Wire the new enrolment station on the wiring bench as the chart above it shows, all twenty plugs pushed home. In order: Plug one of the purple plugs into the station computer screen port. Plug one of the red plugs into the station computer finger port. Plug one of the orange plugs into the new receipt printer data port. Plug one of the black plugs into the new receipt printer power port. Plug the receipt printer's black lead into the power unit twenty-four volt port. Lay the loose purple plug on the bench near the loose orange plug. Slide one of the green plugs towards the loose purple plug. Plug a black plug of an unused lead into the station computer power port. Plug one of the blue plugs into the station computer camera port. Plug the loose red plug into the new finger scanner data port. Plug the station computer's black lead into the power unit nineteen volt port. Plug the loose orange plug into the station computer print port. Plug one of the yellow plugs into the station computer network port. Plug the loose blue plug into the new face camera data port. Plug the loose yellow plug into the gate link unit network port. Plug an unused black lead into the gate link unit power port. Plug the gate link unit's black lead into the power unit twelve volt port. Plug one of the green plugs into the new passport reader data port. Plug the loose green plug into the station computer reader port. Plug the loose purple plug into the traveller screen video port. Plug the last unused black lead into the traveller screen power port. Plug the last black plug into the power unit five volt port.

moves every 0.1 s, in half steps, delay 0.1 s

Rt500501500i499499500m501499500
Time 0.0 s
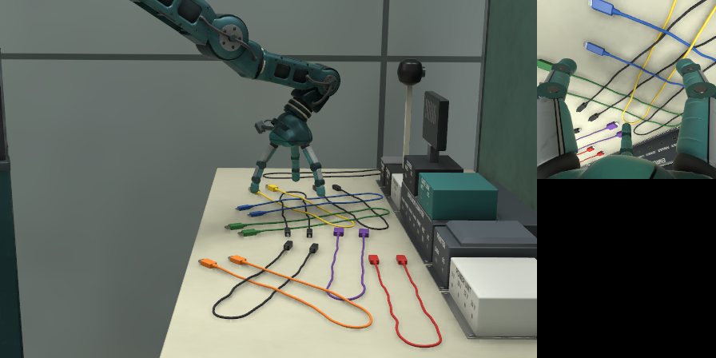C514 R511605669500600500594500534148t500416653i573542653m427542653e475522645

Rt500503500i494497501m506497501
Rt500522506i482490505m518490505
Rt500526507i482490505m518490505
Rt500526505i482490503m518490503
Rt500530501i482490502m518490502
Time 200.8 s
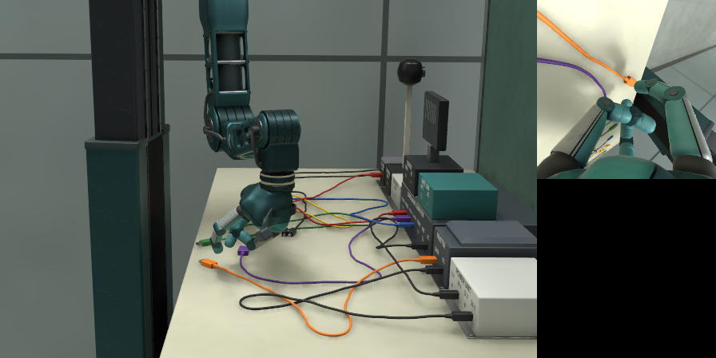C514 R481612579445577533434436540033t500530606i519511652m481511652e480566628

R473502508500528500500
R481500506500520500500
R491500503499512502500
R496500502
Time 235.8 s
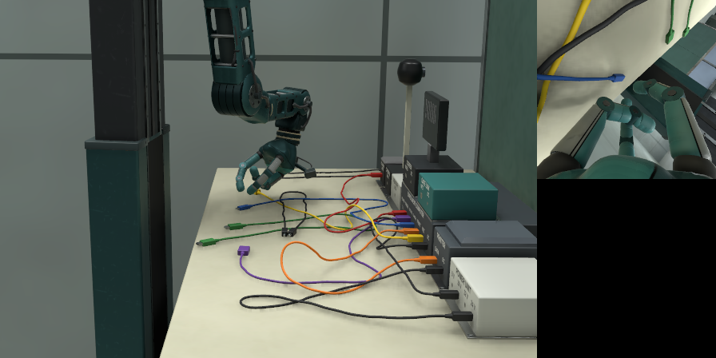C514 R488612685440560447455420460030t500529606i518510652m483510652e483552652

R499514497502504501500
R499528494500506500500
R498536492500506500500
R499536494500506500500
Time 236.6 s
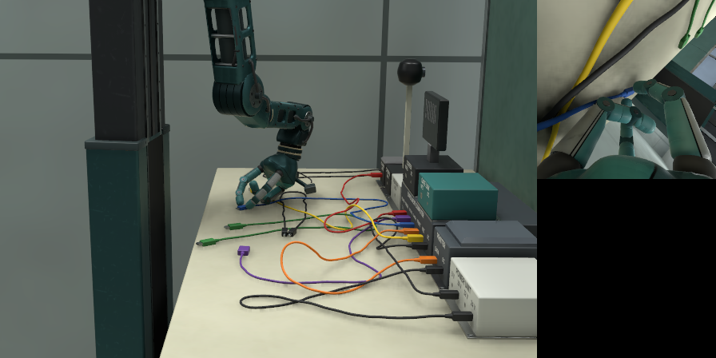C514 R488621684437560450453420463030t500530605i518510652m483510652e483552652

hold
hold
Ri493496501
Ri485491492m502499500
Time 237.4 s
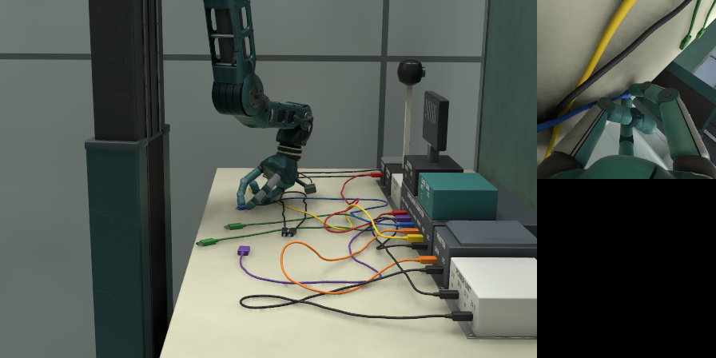C514 R488621684438561450452421462023t500531605i511507651m486508652e483552652

Ri485491489
Rt500499500i486492490
Rt500499499
hold
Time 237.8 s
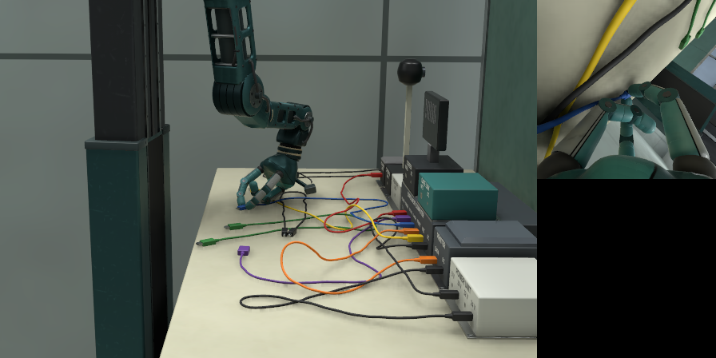C514 R488621683438560450453420463022t500530605i510506650m486508652e483552652

Ri487492492
hold
R500502500t500500502
R499488502m510494494
R499470504500504500500i488493492
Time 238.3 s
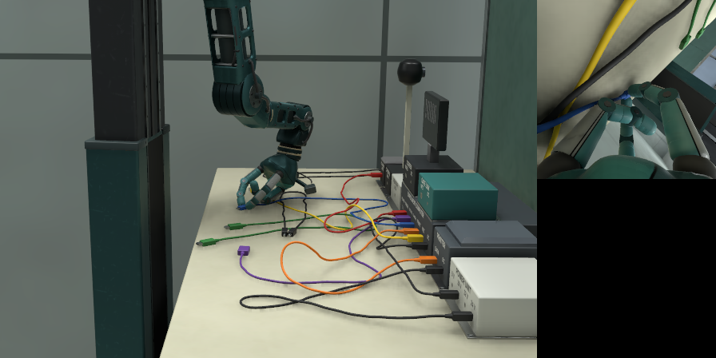C514 R488621683438560450453420462022t500530604i510506649m486508652e483552652

R506462516500522500500
R511466530499542502500
R516470540501556503500
R520474545501564503500
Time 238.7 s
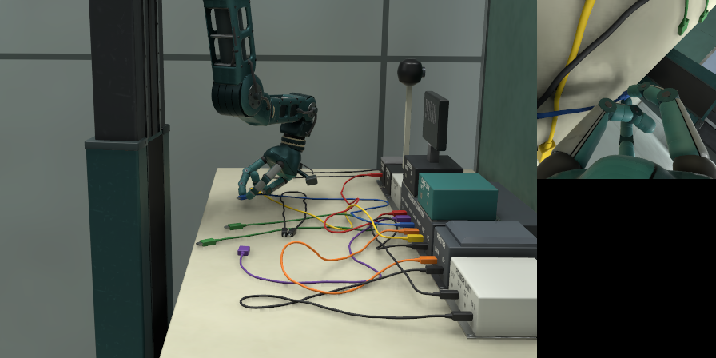C514 R488615687431561460448420470022t500530606i509505649m485509652e483552651

R523478545501568503500
R521482543499568502500
R521484541500568500500
R522488539500568500500
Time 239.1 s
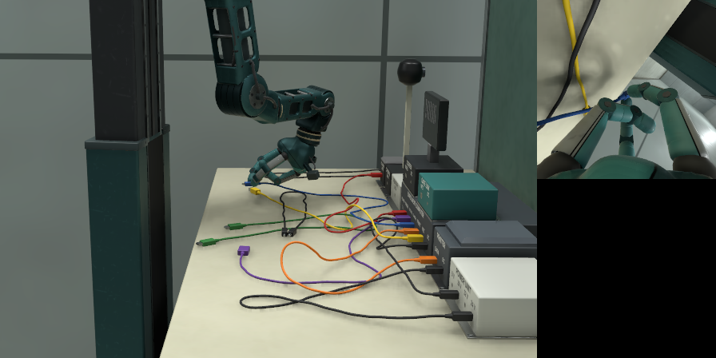C514 R492610697420559496441420496022t500530606i509505649m485509652e485552650

R525490539502566501500
R528492541502566501500
R530492542502568501500
R531492540502568501500
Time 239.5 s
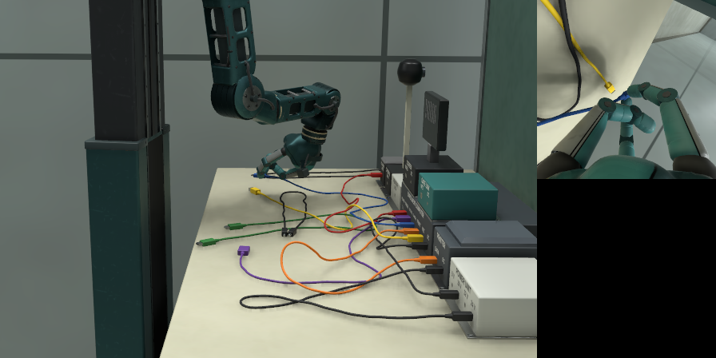C514 R498608707427559533446419523022t500530606i509505649m485509652e483553646

R530492537503568499500
R531492533501568498500
R530494527500568500500
R532496524502568501500
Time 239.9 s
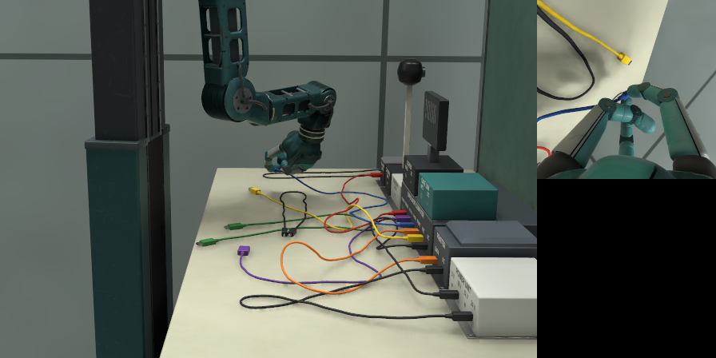C514 R505606715451559564462419545022t500530606i509505649m485509652e478553642

R531496521503568499500
R532496517501568498500
R531496514500566500500
R531496511502564501500
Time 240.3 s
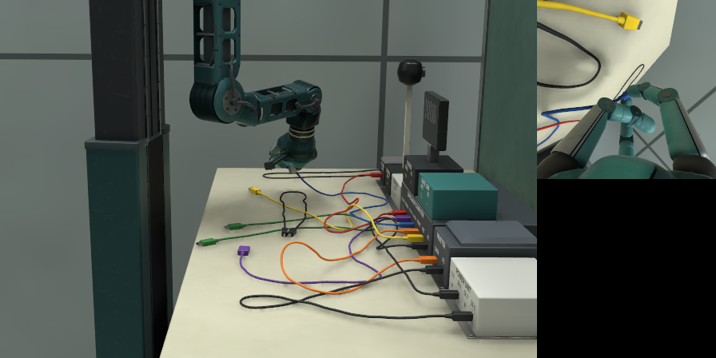C514 R512605720486558580487419557022t500530606i509505649m485509652e473553636

R531496511503562499500
R529496510501560498500
R531498511501560498500
R533498513500560500500
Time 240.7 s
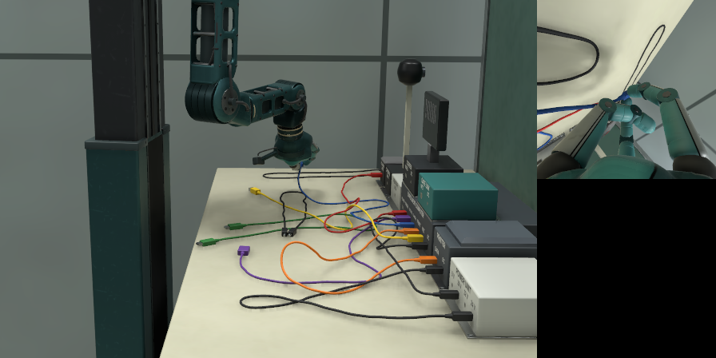C514 R519604723522558579512418557022t500530606i509505649m485509652e471553633

R535498512502560501500
R540496513500560500500
R547498513501564498500
R554498513501566498500
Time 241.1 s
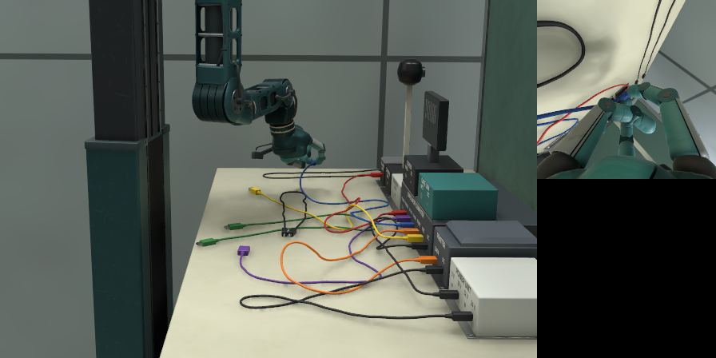C514 R527604725552557563534418546022t500530606i509505649m485509652e475553637

R563500511500568500500
R572500508500568500500
R578500502500564500500
R580500499498558499500
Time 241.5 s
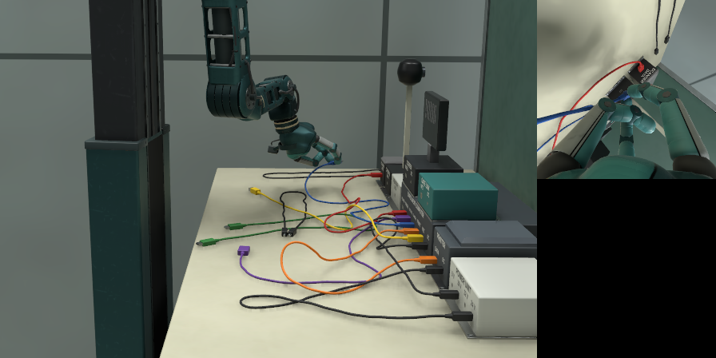C514 R541604726576557532550418526022t500530606i509505649m485509652e481552651

R577502494498546499500
R568502488500536500500
R552504487500524500500
R538502490500516500500
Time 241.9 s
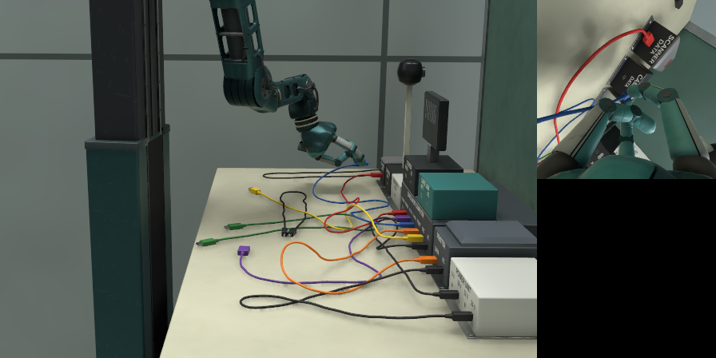C514 R556604724583556504556417508022t500530606i509505649m485509652e489548665

R521500495
hold
R500500500500500500500
hold
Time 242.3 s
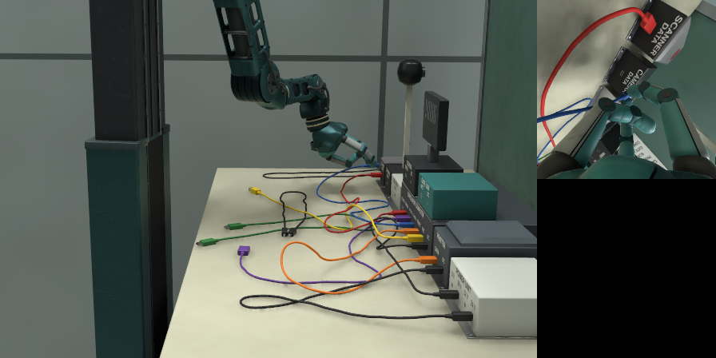C514 R562604723583556498556417504022t500530606i509505649m485509652e492547668

hold
Rt500499498i489494495m509495499
Ri486492490m515491491
hold
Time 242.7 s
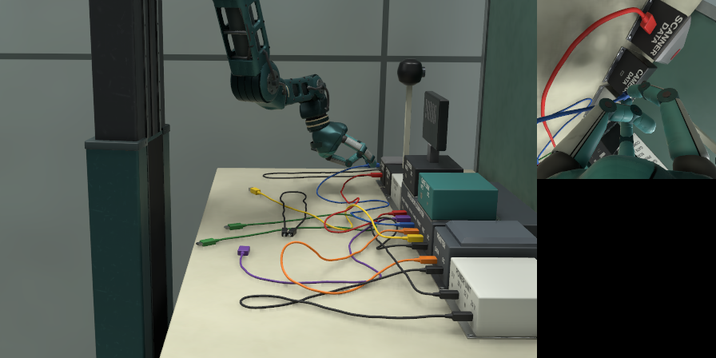C514 R562605723583556498556417504022t500530606i509505649m485509653e492547668

hold
hold
Rt500500501m515492492
hold
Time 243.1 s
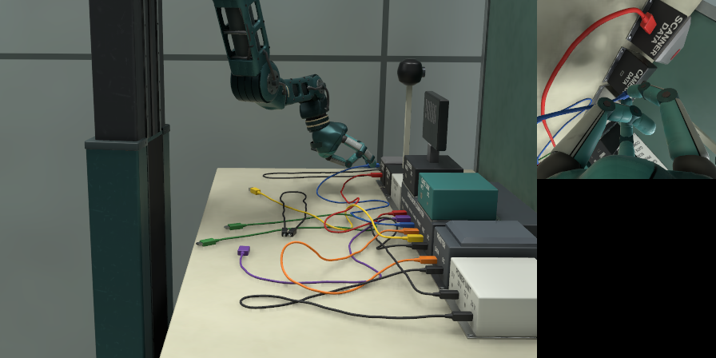C514 R562605723583556498556417504021t500529604i509505649m486508652e492547668

hold
hold
R500514500496502502500
R502530501492504504500
R505538503490504508500
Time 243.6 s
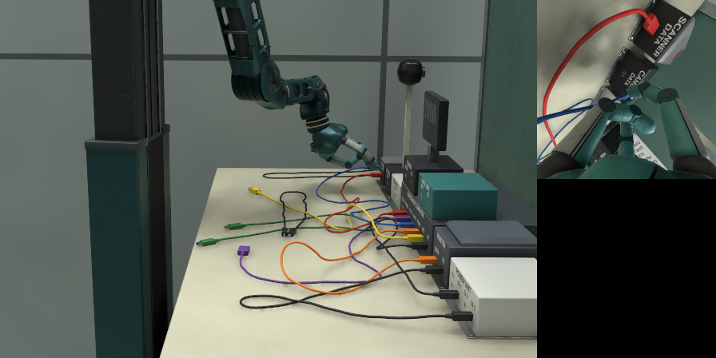C514 R562606723582557497557418505021t500529605i509505649m486508652e492547668

R507538505492502509500
R509534504493502507500
R512528501
R514516500
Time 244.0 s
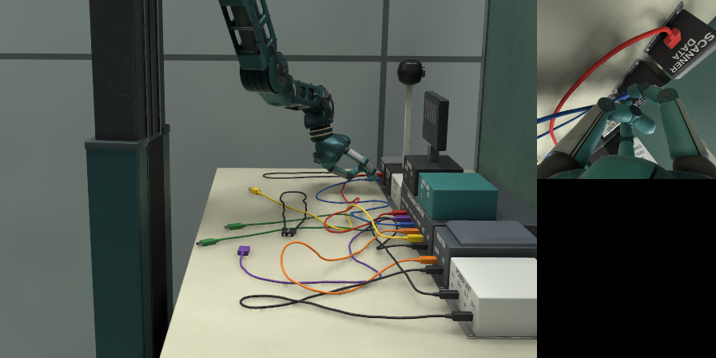C514 R563614723580560491561421509021t500529605i509505649m486508652e496543675

R517510500
R517502500
R517502500
R522500500
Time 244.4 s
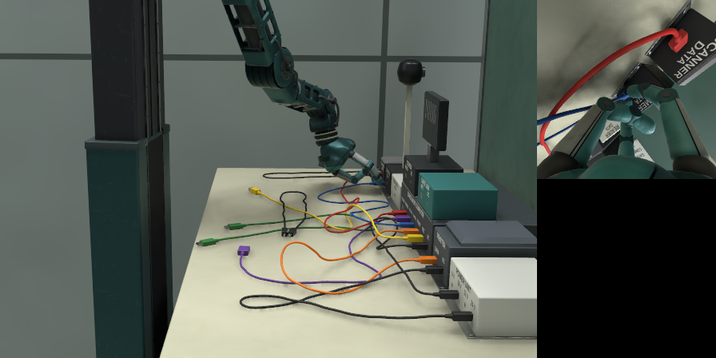C514 R566616723579560491561421509021t500529605i509505648m485508652e500540678

R532500500
R523502499t500500498
R512500501
R502500501t500500499
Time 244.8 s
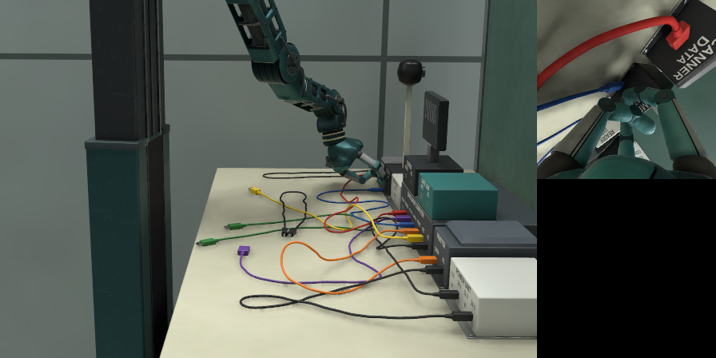C514 R571616723579560491561421508011t500529604i503502644m492505649e503538680

hold
Rt500500501
R497500501t500500502
R490498500
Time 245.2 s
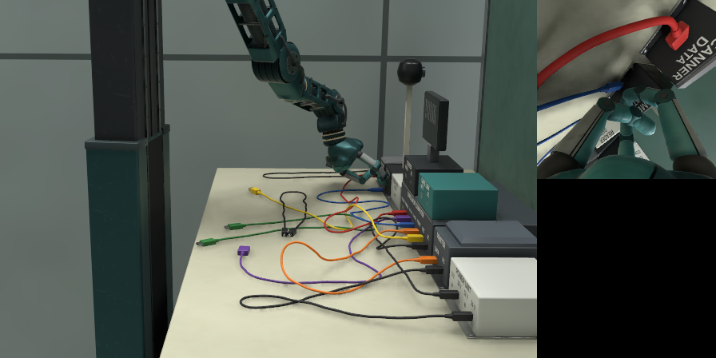C514 R571616723579560491561421508011t500529604i503502644m492505649e503538681

R481494499t500501502
R476492500506500499500
R477488501510500500500t500500498
R478488500513500499500
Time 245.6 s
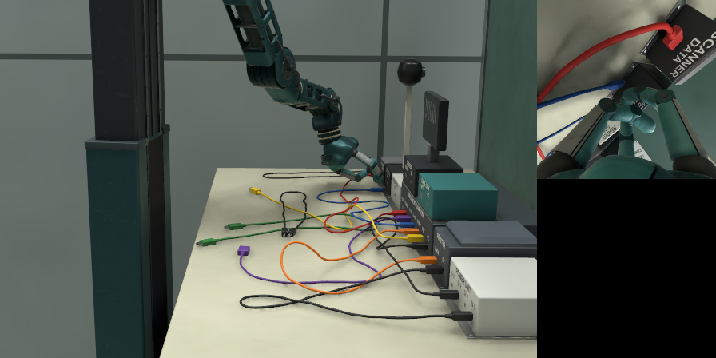C514 R567615724580560493561421507012t500530606i503502644m492505649e500540678

R482488502513500499500
R484492502511500498500
R489494502508500498500
Rt500500501
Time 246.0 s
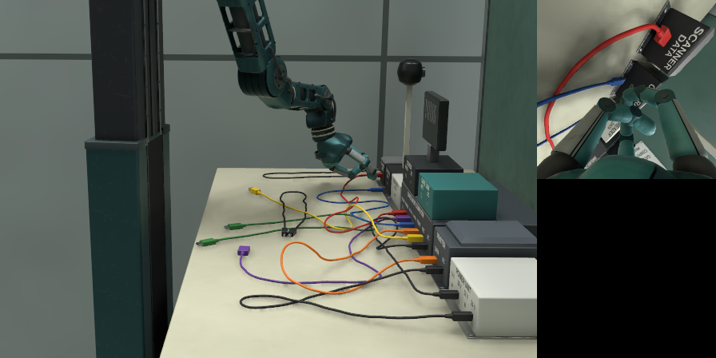C514 R564613724580560498560420500012t500529604i503502644m492505649e496544672

Rt500500502
hold
Rt500500502
Ri512507507m490506503
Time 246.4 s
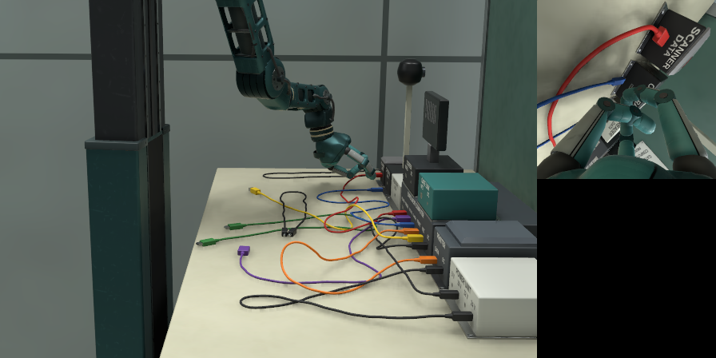C514 R563612724580560499560420499012t500529605i503502644m492505649e495545671

Rt500500498i515509508
hold
hold
Ri504502501
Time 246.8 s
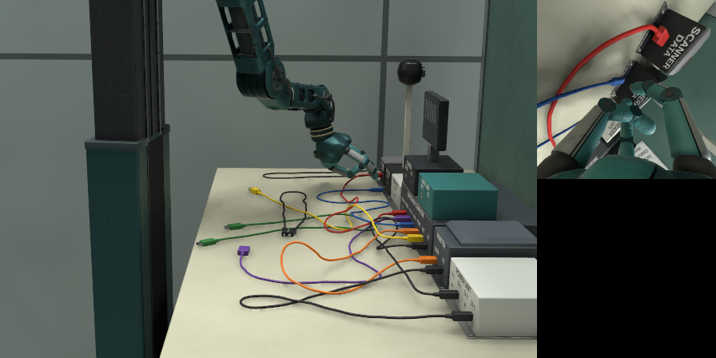C514 R563612724580560499560420499029t500529604i516509652m483510652e495545671

hold
Rt500500501
hold
Rt500500502
Rt500500502
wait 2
R501514498502498501500
R503530495502494501500
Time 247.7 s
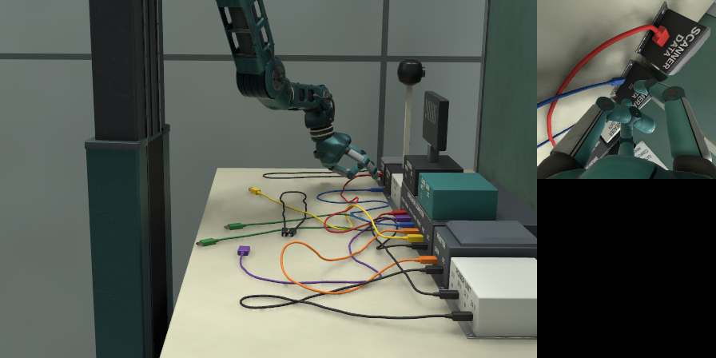C514 R563613724580560499560420499031t500529606i519511652m482510652e495545671

R503538495500494500500
R502534497
R500526500500498500500
R498520499
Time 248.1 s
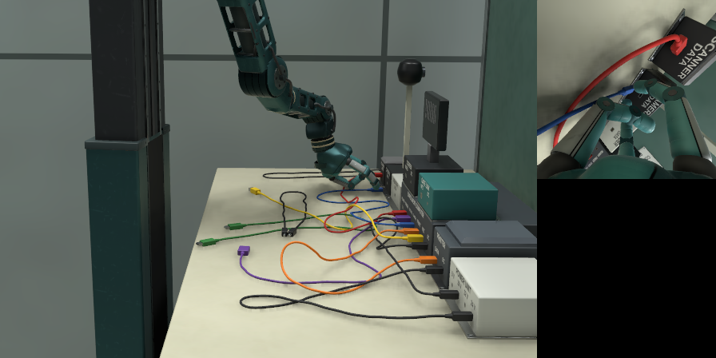C514 R564620724580560501560420501031t500529606i519511652m482510652e496544672

hold
hold
hold
hold
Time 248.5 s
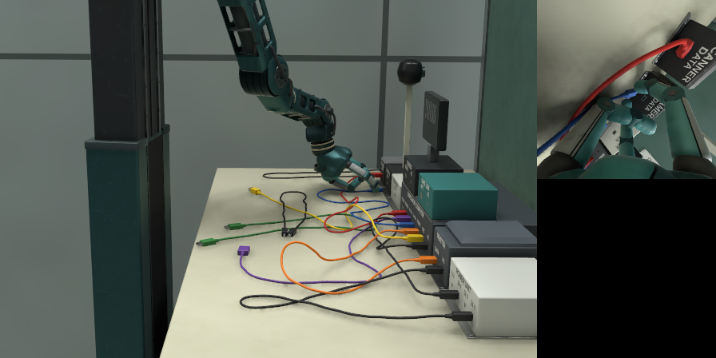C514 R564621724580560502560420501032t500531605i519511652m482510652e497544672

Ri493496501m507496501
Ri485491492m515491492
Ri485491492m515491492
Ri485491491m515491491
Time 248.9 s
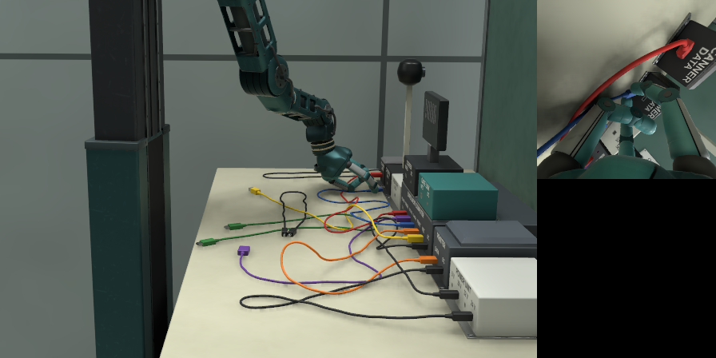C514 R564621724580561502561420501023t500530605i513507651m488507651e497544672

Ri485491491m515491491
Rm515492490
hold
hold
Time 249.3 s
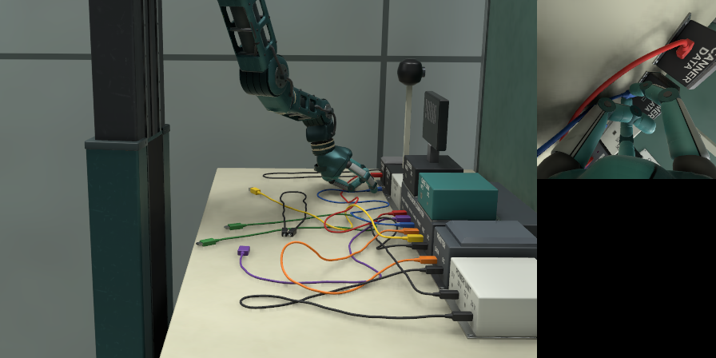C514 R564621724580560502560420501021t500530606i512507651m489507650e497544672

Rm513493492
Ri485492490
hold
hold
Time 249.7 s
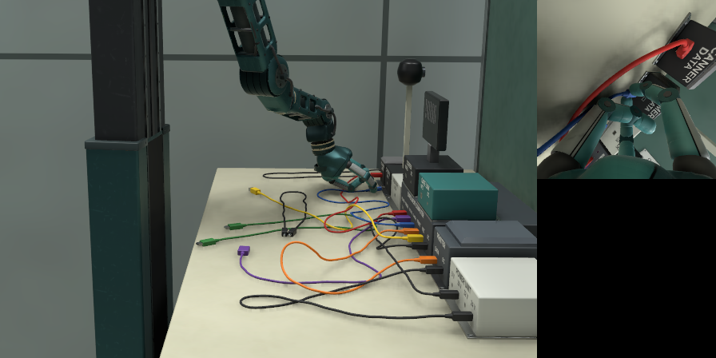C514 R564621724580561502561420501021t500530606i512507651m489506649e497544672

R498492499
R496476499500500500500
R492458497502500508500
R489446495502498516500
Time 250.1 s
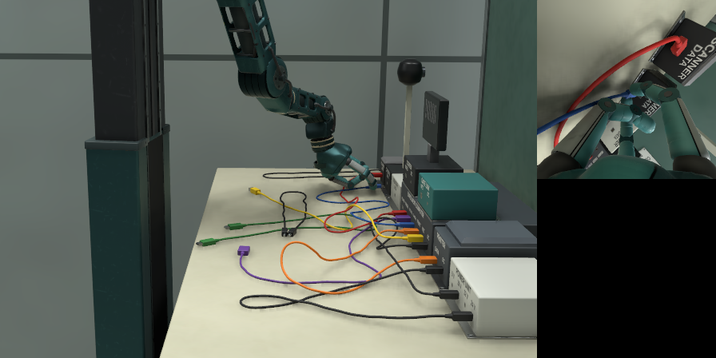C514 R563618724579561502561421501021t500529606i513507651m489506649e496545671

R489442495503498521500
R491448496504498522500
R494460498504498519500
R495472497502498516500
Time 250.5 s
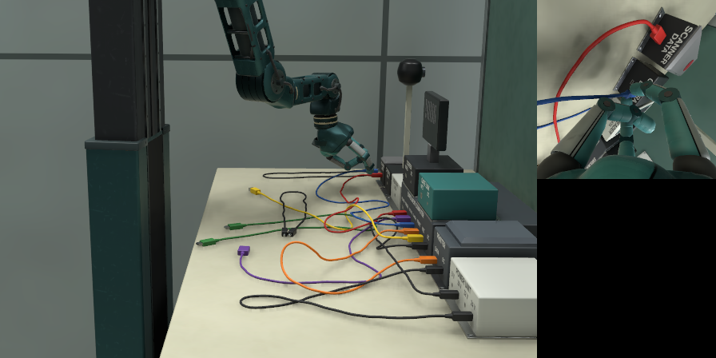C514 R561607723569572505572431500021t500529606i513507651m489506649e495546667

R497484501
R500492500501500503500
R500498500
hold
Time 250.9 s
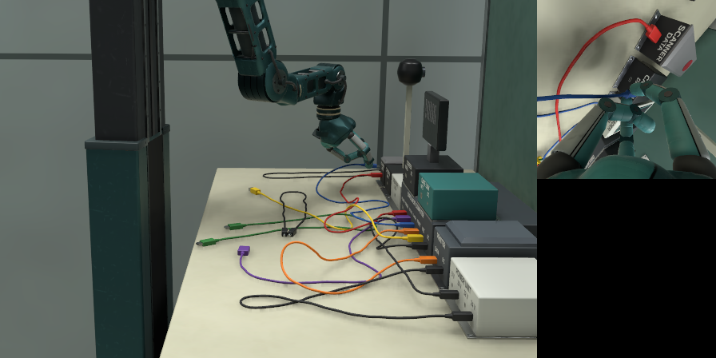C514 R560605723565576506576435501021t500529606i513507651m489506649e496546667

hold
R502516501499502497500
R504532501498502496500
R504542501498502496500
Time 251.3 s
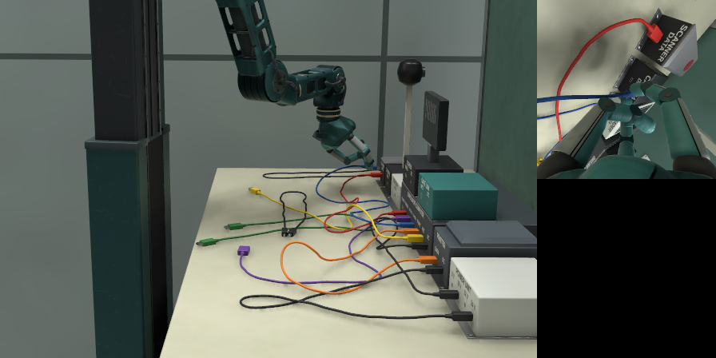C514 R560607723566575505575434500021t500529606i513507651m489506649e496546667

R504540501499502494500
R508536498
R513526499
R517516500500500500500
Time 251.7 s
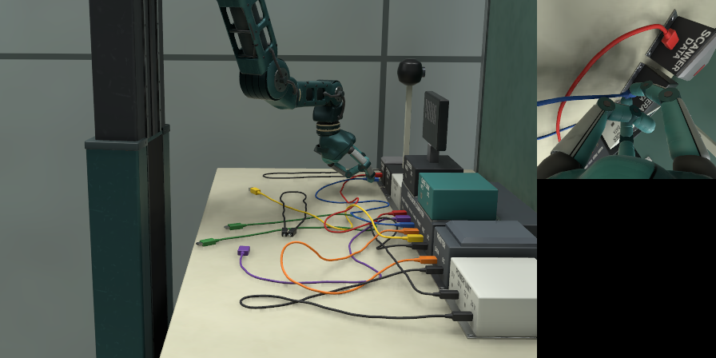C514 R562614723568573504573431500021t500529606i513507651m489506649e497545668

R517508500
R514504500
R514500500
R521498502
